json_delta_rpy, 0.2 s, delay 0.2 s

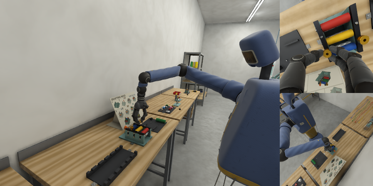R 761 26 983, 0 0 -100, 28 96 0, 15, tips 0 -19 176, 15 18 177, -15 18 178. Base. Camera 124 909 1455, 58 -79 -21, -80 -60 5

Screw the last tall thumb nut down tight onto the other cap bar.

{"arm": {"position": {"x": -0.8, "y": 0.7, "z": -0.9}, "rotation": {"roll": -0.1, "pitch": 0.0, "yaw": -20.2}, "grip": 0.00}}
